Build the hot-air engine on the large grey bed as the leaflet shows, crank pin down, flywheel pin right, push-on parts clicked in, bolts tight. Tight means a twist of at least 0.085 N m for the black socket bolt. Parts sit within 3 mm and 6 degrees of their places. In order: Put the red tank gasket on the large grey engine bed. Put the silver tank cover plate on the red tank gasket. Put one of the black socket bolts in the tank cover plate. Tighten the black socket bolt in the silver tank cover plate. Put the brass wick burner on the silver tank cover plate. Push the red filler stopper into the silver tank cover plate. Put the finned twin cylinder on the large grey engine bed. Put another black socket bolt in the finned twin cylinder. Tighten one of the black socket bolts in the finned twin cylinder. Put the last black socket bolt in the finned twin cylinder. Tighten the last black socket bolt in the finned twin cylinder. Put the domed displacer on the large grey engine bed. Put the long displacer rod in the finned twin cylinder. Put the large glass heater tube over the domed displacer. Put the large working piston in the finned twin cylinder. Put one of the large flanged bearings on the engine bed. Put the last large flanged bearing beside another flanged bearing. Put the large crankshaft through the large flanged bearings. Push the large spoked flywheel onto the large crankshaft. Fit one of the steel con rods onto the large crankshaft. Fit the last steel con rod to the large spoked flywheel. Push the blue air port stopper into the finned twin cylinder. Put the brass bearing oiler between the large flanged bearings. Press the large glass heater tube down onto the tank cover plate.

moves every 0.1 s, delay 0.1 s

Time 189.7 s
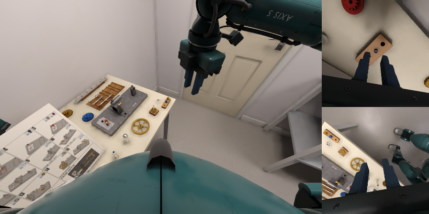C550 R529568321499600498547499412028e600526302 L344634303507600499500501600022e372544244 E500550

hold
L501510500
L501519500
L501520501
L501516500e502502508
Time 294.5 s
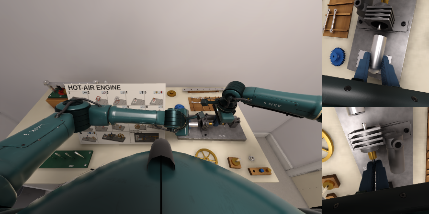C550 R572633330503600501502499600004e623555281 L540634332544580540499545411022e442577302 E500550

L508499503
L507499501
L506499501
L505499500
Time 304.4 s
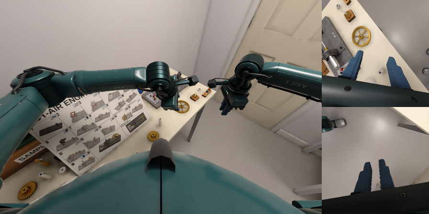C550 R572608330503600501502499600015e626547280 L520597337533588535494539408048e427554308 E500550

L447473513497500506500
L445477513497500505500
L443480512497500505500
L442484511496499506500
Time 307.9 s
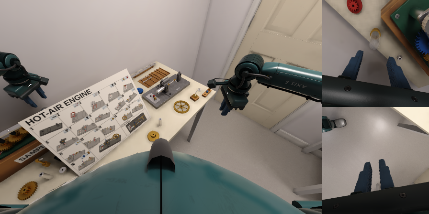C550 R572608330503600501502499600015e626547280 L359611348480598503485500401048e381548273 E500550

hold
L499510501
L498519502
L497525503499500500500
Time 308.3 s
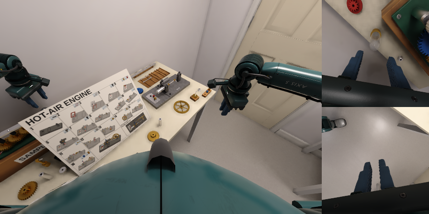C550 R572608330503600501502499600015e626547280 L358614349480598503485500401048e382549273 E500550

L497527503
L497526502500500501500
L496521501
L496517501
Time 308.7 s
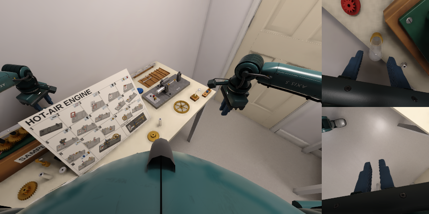C550 R572608330503600501502499600015e626547280 L357626350479598503485499401048e385553277 E500550

L497514501
L497512500
L497511500
L499507500
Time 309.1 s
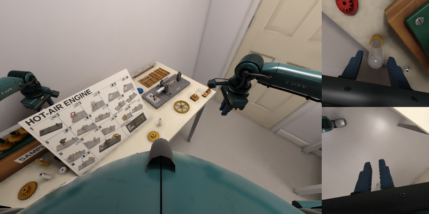C550 R572608330503600501502499600015e626547280 L355632350479598503485499401048e387556279 E500550

hold
hold
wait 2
L500500500500500500460
L500500500500500500460
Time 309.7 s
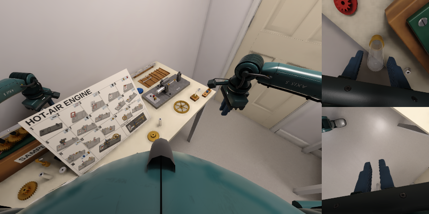C550 R572608330503600501502499600015e626547280 L355633350479598503485500401048e388557279 E500550

L500500500500500500460
L500500500500500500464
hold
hold
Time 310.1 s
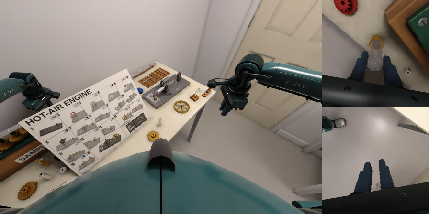C550 R572608330503600501502499600015e626547280 L355633350479598503485500401029e388557279 E500550

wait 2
R500500500500500500535 L500491501
L500482501
L500478500
L500478499e494487496
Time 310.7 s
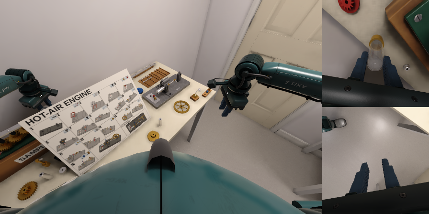C550 R572608330503600501502499600032e626547280 L355628350479598503485500401029e387555279 E500550

L500478500
L501478500500500499500
L505474500499501498500
L510469499498503496500
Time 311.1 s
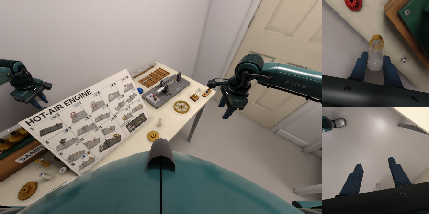C550 R572608330503600501502499600050e626547280 L356618350480598503485500401029e384551277 E500550

L517460499498505494500
L523452498498506492500
L531449497497507490500
L536451496497508490500
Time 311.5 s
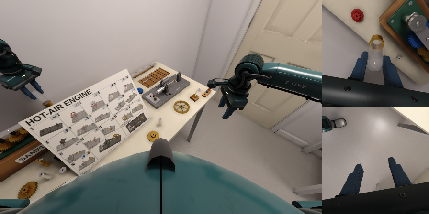C550 R572608330503600501502499600050e626547280 L364599349490599501477499403029e382544274 E500550

L542453497498508489500
L546457496498508489500
L550462496498508489500
L554465496498508489500
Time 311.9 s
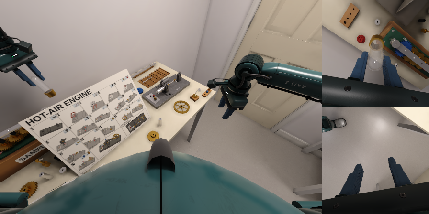C550 R572608330503600501502499600050e626547280 L383579347506600499465501406029e382539274 E500550

L557470495498508489500
L559475495498508489500
L561480495499508488500e506495508
L562484495500508488500
